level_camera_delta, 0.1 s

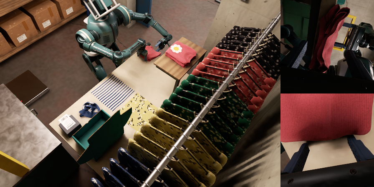R 57 1476 1351, 6 100 7, 74 0 -67, 80. L 199 1497 1487, -66 6 -75, -3 -100 -5, 80. Base. Camera 1501, 2 84 54, 100 -3 0

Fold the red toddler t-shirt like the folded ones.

R499500499500500500500 L493500492500500500500 B500500500
